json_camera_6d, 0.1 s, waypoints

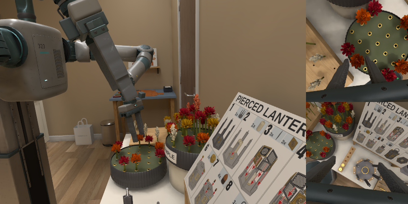R -68 -30 398, 40 85 34, 37 19 -91, 128. L -67 165 876, 23 97 12, -50 22 -84, 49. Base. Camera 475, -5 -97 -23
{"right": {"position": [-0.068, -0.030, 0.398], "rotation": [0.840, -0.488, 0.238, 0.370, 0.193, -0.909], "gripper": 0.128}, "left": {"position": [-0.067, 0.165, 0.876], "rotation": [0.838, -0.134, -0.529, -0.495, 0.221, -0.840], "gripper": 0.049}, "base": [0.000, 0.000, 0.000]}

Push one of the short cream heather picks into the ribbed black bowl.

{"right": {"position": [-0.068, -0.030, 0.399], "rotation": [0.841, -0.486, 0.238, 0.370, 0.194, -0.909], "gripper": 0.128}, "left": {"position": [-0.068, 0.136, 0.869], "rotation": [0.840, -0.141, -0.525, -0.490, 0.222, -0.843], "gripper": 0.049}, "base": [0.000, 0.000, 0.000]}
